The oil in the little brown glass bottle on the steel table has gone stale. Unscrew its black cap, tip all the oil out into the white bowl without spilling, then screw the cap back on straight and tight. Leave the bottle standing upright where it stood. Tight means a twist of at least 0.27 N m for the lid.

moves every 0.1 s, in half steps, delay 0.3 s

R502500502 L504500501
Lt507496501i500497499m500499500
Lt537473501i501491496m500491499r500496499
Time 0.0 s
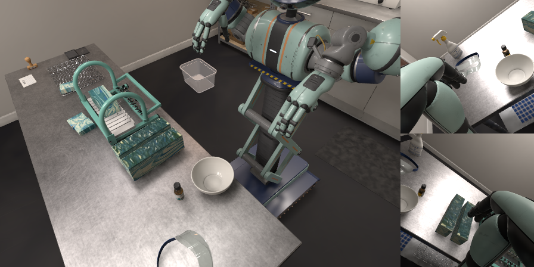C547 R504597445500600500420500439096t515488623i521606624m504606625r487607622e489555536 L556617369500600499580501560096t515512623i521394624m504394625r487393622e660585377

R503498503 Lt558443487i503475486m500478495r499487495
Lt550419467i505470479m500461483r497472485
Lt509413453i505473478m500465479r496470480
Lt485439464i503484485r496479484
Li501495495m501492492
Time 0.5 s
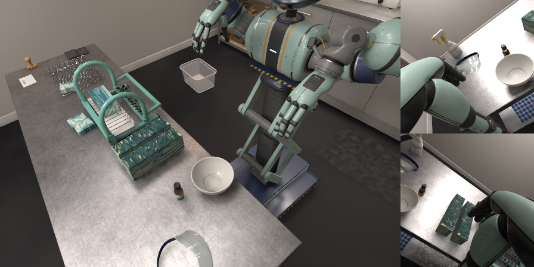C547 R504597445500600500420500439096t515488623i521606624m504606625r487607622e489555536 L557617369500600499580500561088t553487623i522385620m504383624r487388620e660585377

Lt489491496i500501500
Lt496498500i498520512m500511508r500505504
Lt502502502i497542511m500537517r502523513
Lt501503503i497550501m500553510r503546512
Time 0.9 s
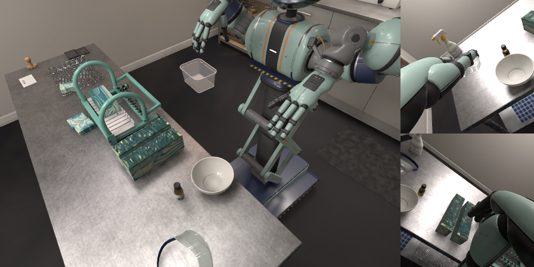C547 R504597446500600500420500439096t515488623i521606624m504606625r487607622e489555536 L557617369500600499580500561032t563401576i527359600m504348604r483358600e660585377

Lt507506503i498537493m500549498r503548503
Lm500530494r502536494
Lt502501499i500506497r501517494
Lt499500500m500506498r501508497
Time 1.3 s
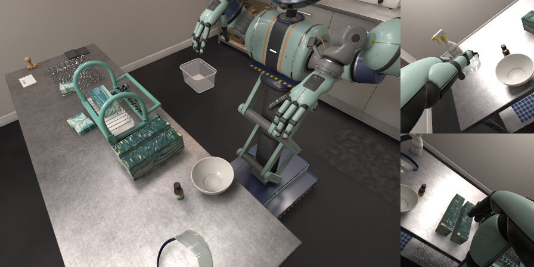C547 R504597446500600500420500439096t515488623i521606624m504606625r487607622e489555536 L557617369500600499580500561000t561401578i523402613m505384619r484383613e660585377

Lr500504498
Lt500501501
L504498499498500502500r500501499
L504498491497500503500
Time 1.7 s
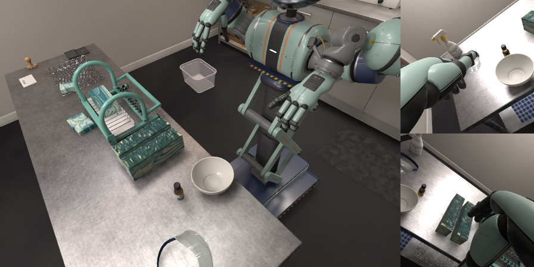C547 R504597446500600500420500439096t515488623i521606624m504606625r487607622e489555536 L557617369500600499580500560000t564403579i523419605m505415612r487419607e660585376

L504498483495500505500
L505498476493502506500e494494499
L506498472490502508500e498494502
L507496466488502511500e500502498
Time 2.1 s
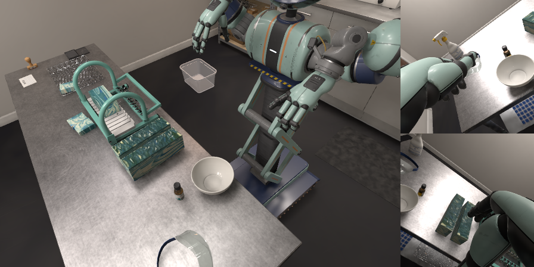C547 R504597446500600500420500439096t515488623i521606624m504606625r487607622e489555536 L556617367498600497580503560000t564404580i523420605m505416611r487422606e660587376

L508496461486502509500e499508494
L506500456484504512500e499514494
L507502451480504513500e503518495
L509500449478504511500e503522493
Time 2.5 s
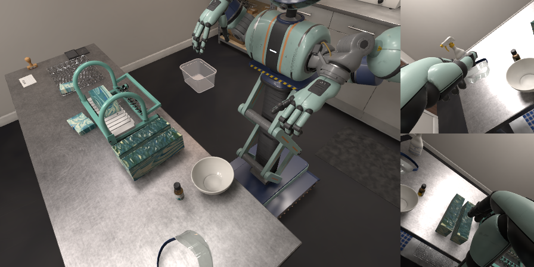C547 R504597446500600500420500439096t515488623i521606624m504606625r487607622e489555536 L556616361493599491580511559000t564404580i523420605m505416611r487422606e663591376

L507502449476506512500e503522495
L504506452474508512500e507504505
L500506455472510510500e506486509
L497506458469512509500e497506497
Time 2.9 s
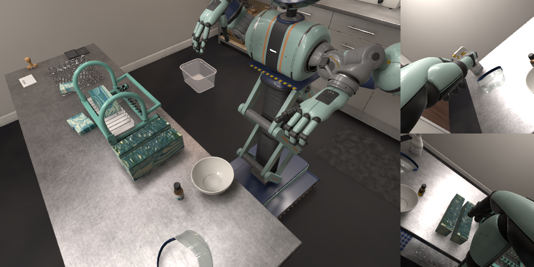C547 R504597445500600500420500439096t515488623i521606624m504606625r487607622e489555536 L556616350484596477581526553000t564404580i523420605m505416611r487422606e665601374

L488510464467514507500e482546475
L479512470463516508500e469574462
L468510476461518509500e459586456
L454504488459520507500e443598449
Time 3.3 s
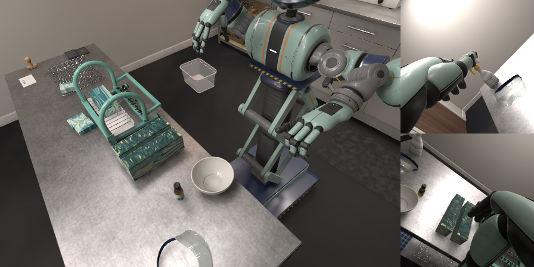C547 R504597446500600500420500439096t515488623i521606624m504606625r487607622e489555536 L552617337473586457582544537000t564404580i523420605m505416611r487422606e668604375

L444502498456520506500e432610444
L437494510452524507500e427604449
L431488520448526508500e425584457
L428476528443530511500e424564464
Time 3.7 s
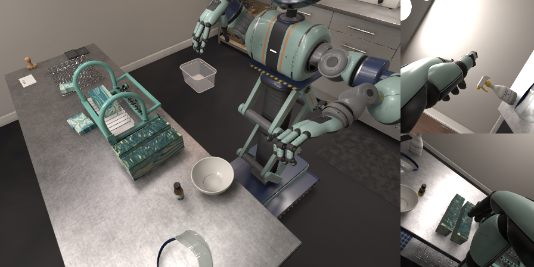C547 R504597445500600500420500439096t515488623i521606624m504606625r487607622e489555536 L541618332461569438583555510000t564404580i523420605m505416611r487422606e662616369

L435470531441532511500e440540472
L449474530443532509500e454528480
L464482531446532508500e460518484
L474498532452532505500e466510487
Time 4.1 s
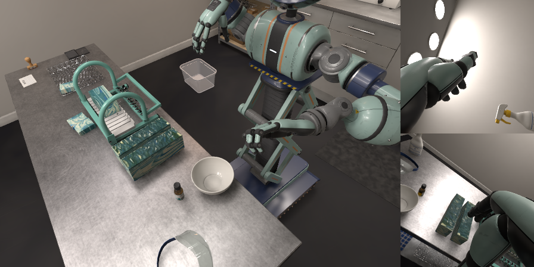C547 R504597445500600500420500439096t515488623i521606624m504606625r487607622e489555536 L526614335446543427579557475000t564404580i523420605m505416611r487422606e654625364

L479508535453532500500
L484518536454532498500
L488528538458532495500
L490538539459532491500
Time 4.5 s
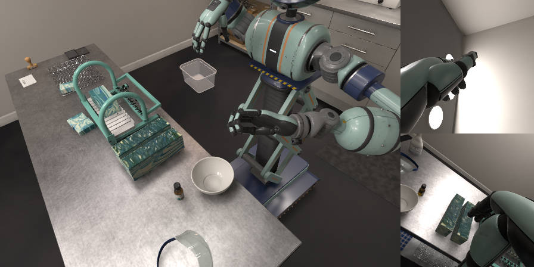C547 R504597446500600500420500439096t515488623i521606624m504606625r487607622e489555536 L515609342427510432565541436000t564404580i523420605m505416611r487422606e649627362

L496544538461532490500
L502550534464530488500
L507554529466528485500
L510554526470526486500
